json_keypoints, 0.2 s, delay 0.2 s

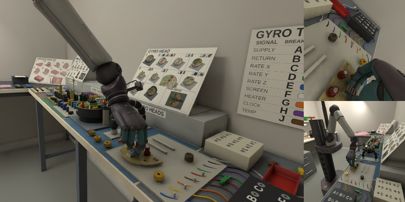R 466 -254 838, -1 0 -100, -1 -100 0, 11, tips 15 33 124, 23 60 125, 6 58 125, -10 41 60, -21 40 55. Base. Camera 165 -587 1081, 72 66 -21, 68 -73 7
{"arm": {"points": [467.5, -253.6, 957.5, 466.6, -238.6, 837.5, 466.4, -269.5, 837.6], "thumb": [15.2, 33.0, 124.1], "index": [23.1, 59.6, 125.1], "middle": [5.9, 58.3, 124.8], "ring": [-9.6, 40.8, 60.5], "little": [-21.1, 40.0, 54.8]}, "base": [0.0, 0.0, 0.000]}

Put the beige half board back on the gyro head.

{"arm": {"points": [467.6, -253.2, 975.0, 466.7, -243.6, 854.9, 466.5, -263.6, 855.0], "thumb": [15.4, 41.5, 122.1], "index": [23.0, 57.1, 124.3], "middle": [5.8, 54.6, 123.1], "ring": [-10.1, 42.1, 58.8], "little": [-21.2, 41.0, 53.5]}}
